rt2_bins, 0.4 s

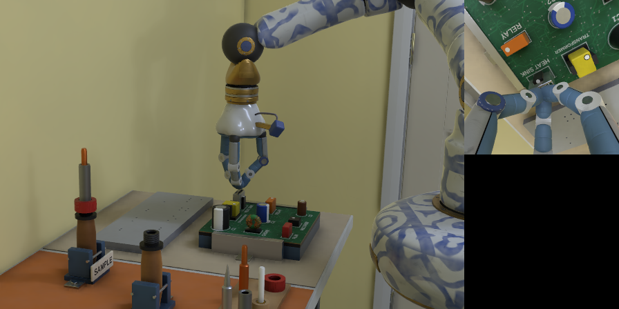R 420 -285 80, 0 0 -100, 97 24 0, 0, tips 0 -5 143, 6 2 144, -3 4 143. Base. Camera 419 1029 455, 1 -97 -24, -100 -2 2

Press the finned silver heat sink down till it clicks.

0 126 130 152 128 128 128 100 128 62 155 194 166 173 62 167 172 128 128 128
